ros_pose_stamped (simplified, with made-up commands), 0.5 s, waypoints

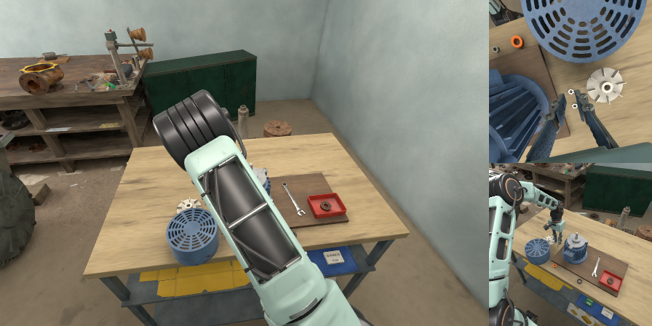R 575 187 57, -1 -1 -100, 0 100 -1, 24. Base. Head -7 40. Camera 5 125 710, 76 -9 -65, -11 -99 0
pose: {position: {x: 0.5748, y: 0.1872, z: 0.0573}, orientation: {x: -0.002, y: -1.000, z: 0.007, w: 0.007}}
gripper: {position: 0.0235}
base: {forward: 0.0000, left: 0.0000, turn_left: 0.000}
head: {pan: -0.114, tilt: 0.705}

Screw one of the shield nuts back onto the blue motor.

pose: {position: {x: 0.5742, y: 0.1885, z: 0.0207}, orientation: {x: 0.002, y: -1.000, z: 0.006, w: 0.005}}
head: {pan: -0.113, tilt: 0.704}
